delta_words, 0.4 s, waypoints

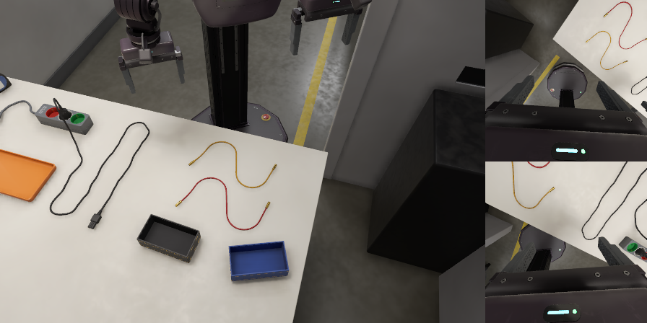R -209 596 659, 0 100 0, -96 0 -29, 110. L 166 471 644, 0 100 0, -96 0 -29, 110. Camera 823, 0 82 58, 100 0 0

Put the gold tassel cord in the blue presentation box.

R right 0 L right 5 near 1
